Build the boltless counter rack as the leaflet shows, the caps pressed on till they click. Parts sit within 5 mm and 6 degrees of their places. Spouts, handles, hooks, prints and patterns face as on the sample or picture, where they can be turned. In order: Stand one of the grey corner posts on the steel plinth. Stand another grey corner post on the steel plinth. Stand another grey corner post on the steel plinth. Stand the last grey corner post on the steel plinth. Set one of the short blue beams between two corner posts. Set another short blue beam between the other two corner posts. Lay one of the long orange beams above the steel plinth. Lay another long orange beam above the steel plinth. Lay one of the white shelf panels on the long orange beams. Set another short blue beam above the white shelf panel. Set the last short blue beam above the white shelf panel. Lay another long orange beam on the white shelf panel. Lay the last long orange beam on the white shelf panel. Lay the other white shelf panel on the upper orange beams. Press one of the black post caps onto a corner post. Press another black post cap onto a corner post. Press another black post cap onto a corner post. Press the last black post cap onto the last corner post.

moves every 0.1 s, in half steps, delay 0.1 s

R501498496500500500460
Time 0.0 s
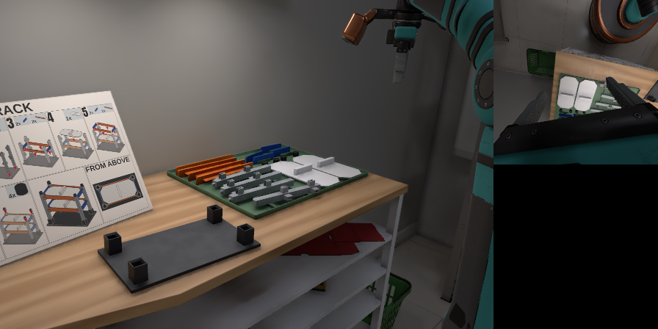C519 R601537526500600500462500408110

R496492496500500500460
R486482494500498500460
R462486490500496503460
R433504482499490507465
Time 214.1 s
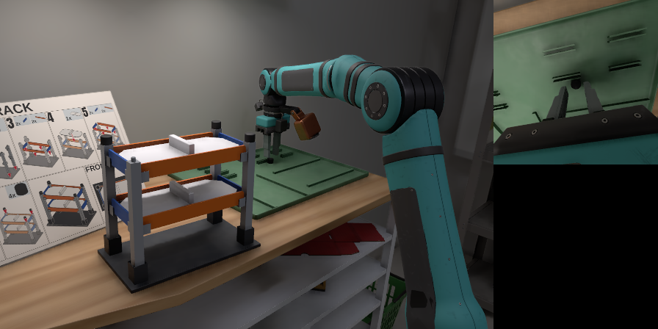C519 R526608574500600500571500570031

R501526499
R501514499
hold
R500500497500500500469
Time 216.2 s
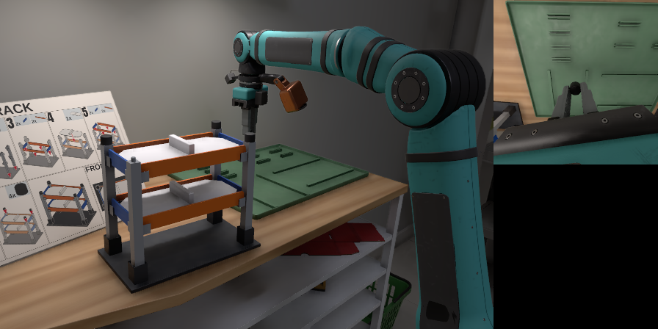C519 R504577532500600500549500587019

R433438349499446501500
R431442348500444500500
R433444346500444500500
R434446345500444500500
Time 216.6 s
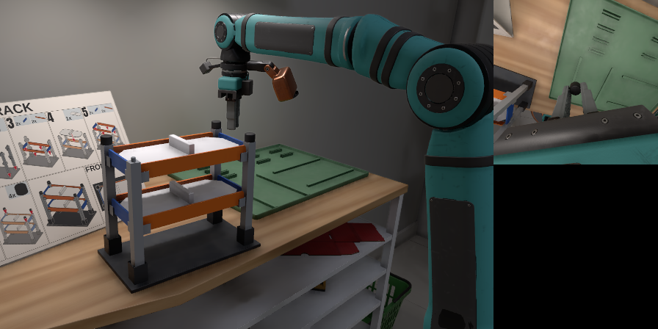C519 R492567508500600501520499598019

R434448345499446501500
R435450343499446501500
R435452343499446501500
R437454342499446501500
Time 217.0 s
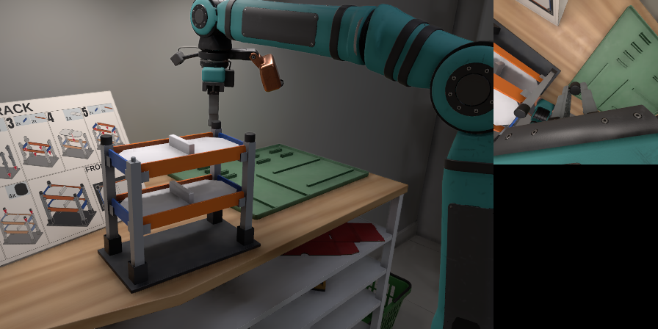C519 R482560483500600501489499599019

R435456341499446501500
R437456339499446501500
R440460339499448501500
R441462338497452500500
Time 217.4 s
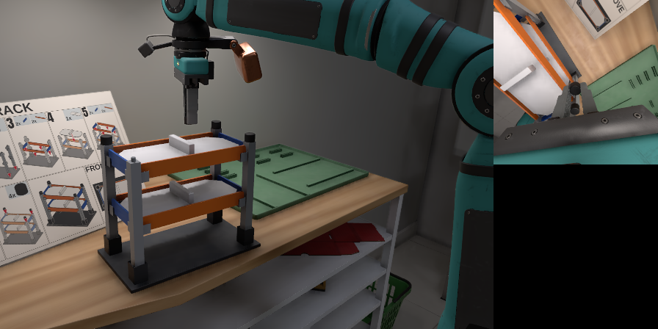C519 R472553458500600501460500592019

R445466336499458501500
R447470335499466501500
R451476333499476501500
R458486340499484501500
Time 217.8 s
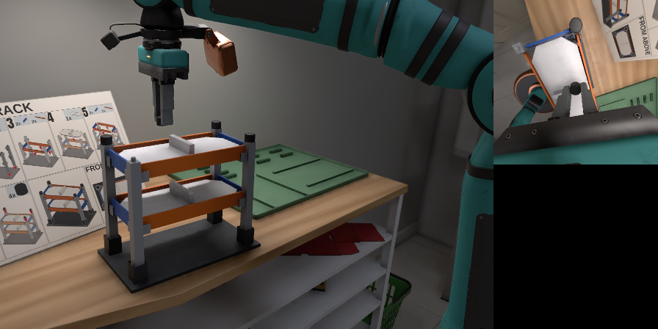C519 R463548432500600501442499582019

R468498353
R481510383
R492518417
R498518451
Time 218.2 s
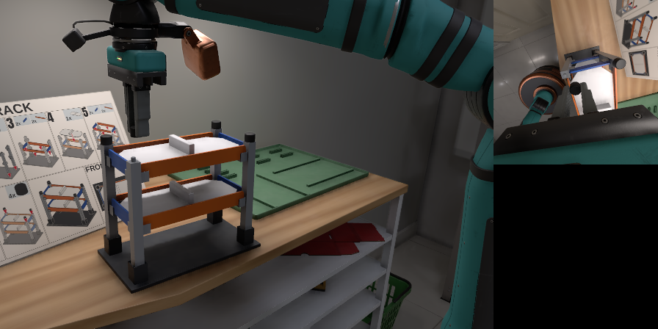C519 R459549411500600501439499579019

R503514475499500499500
R503506489
hold
hold
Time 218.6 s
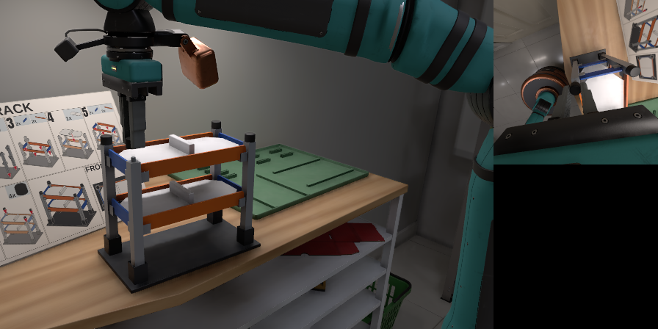C519 R459551408500600500439500579019

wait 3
R504498501
R503500503
hold
hold
R503498500
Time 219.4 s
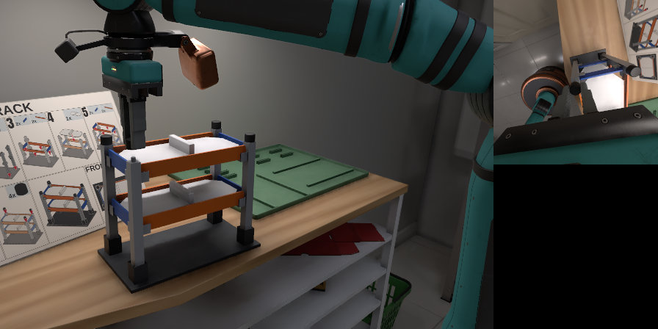C519 R459551408501600500439500579019

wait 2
R503504500
R504512501
R504518501
R503518500
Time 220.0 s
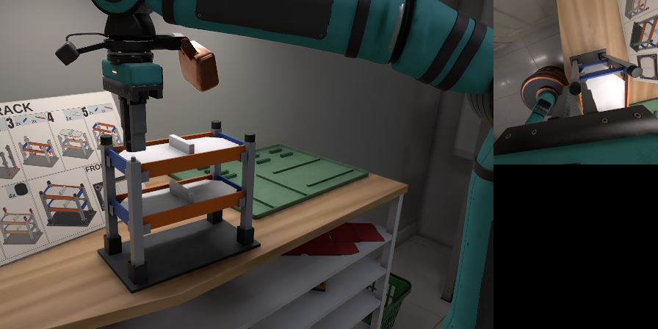C519 R459553408501600500439500579019

R503518500
R501518499
R503522500
R503524500
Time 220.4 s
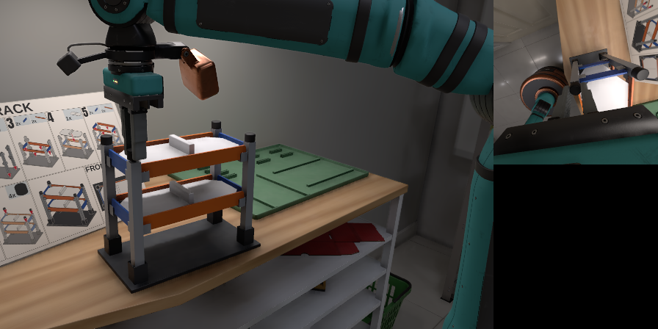C519 R459556408501600500439500579019

R503526500
R501532501500500500500
hold
R499528501
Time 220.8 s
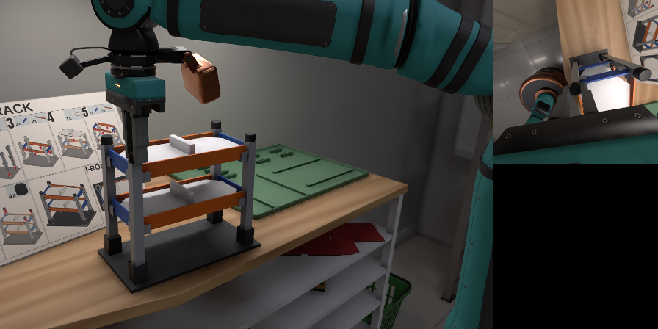C519 R459558408499600500439500579020

R500518500
R500508500
R500498500
R503492500
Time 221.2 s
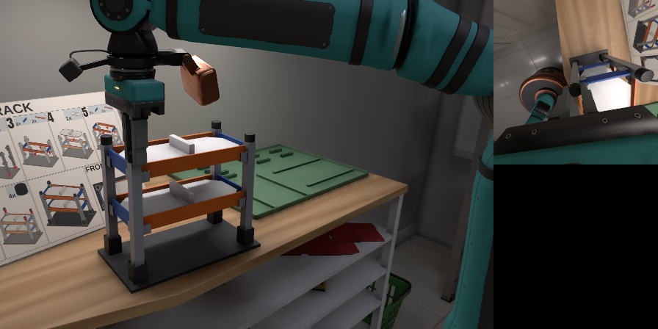C519 R459558408500600500439500579019

R503488500
hold
hold
R503490500
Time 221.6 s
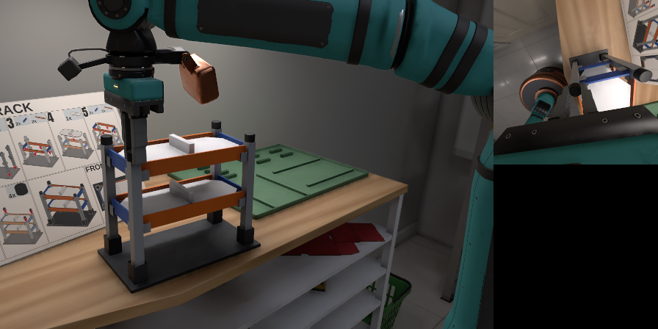C519 R459557408500600500439500579019

hold
hold
hold
R503502500
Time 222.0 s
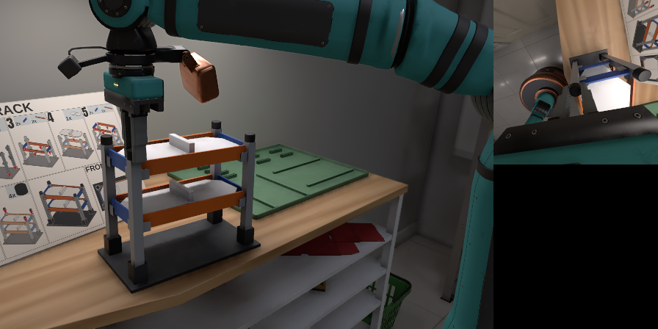C519 R459557408500600500439500579019

R504506501500500500511
R504506501
hold
R503502500
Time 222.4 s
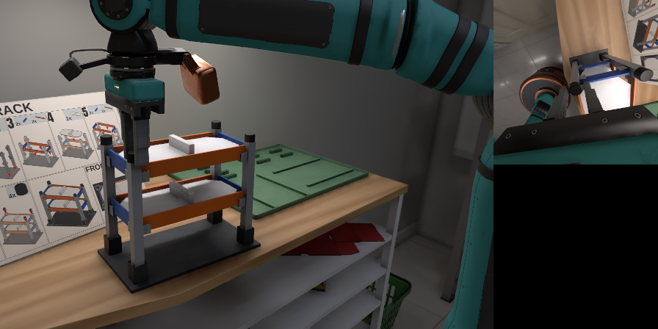C519 R459558408500600500439500579030

R501498499
R501484499
R504466499
R514438497
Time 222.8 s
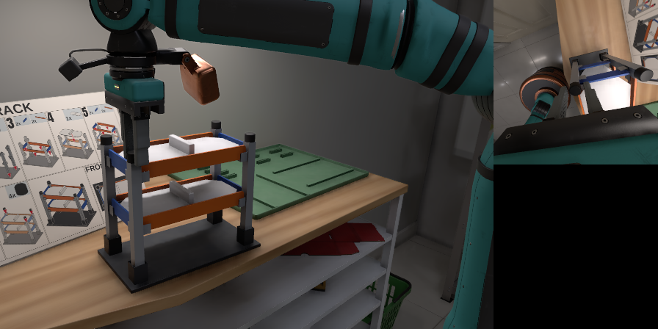C519 R459556408500600500439500579030

R533414496
R565400491
R596400488
R616420485
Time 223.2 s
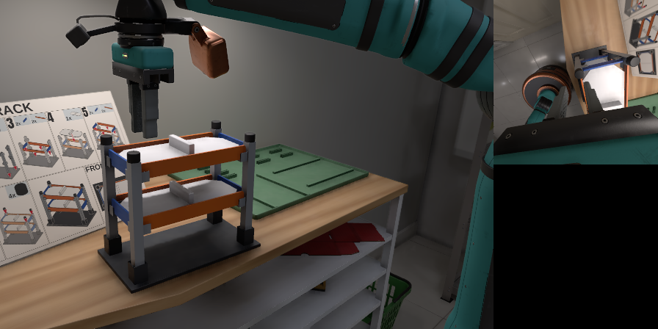C519 R467542407500600500439500579030

R622446482
R600480481
R573502483
R542512488
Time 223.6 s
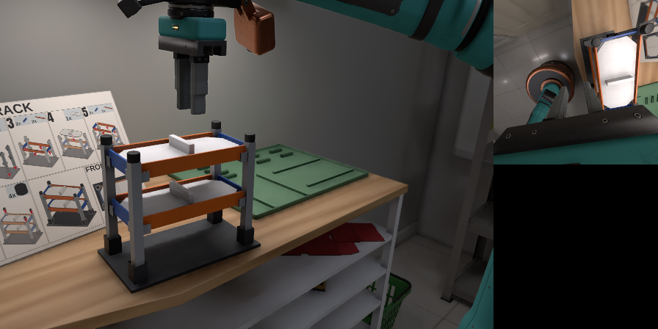C519 R484536404500600500439500579030

R521510493
hold
R504500499
hold
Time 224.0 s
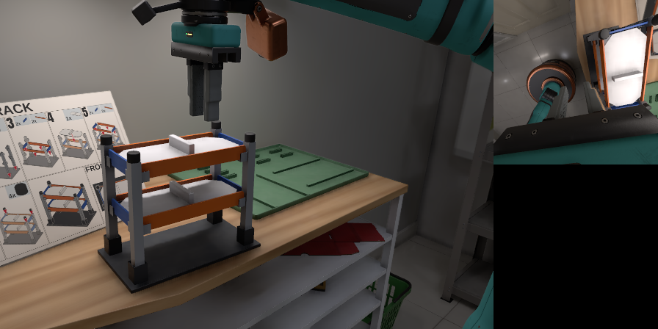C519 R486538404500600500439500579030

hold
hold
hold
hold
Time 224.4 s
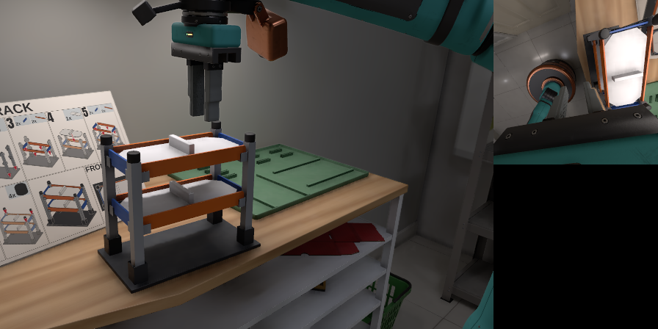C519 R486538404500600500439500579030

hold
hold
hold
hold
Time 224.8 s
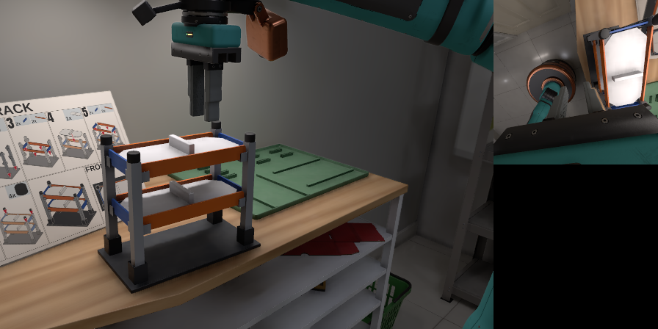C519 R486538404500600500439500579030

done
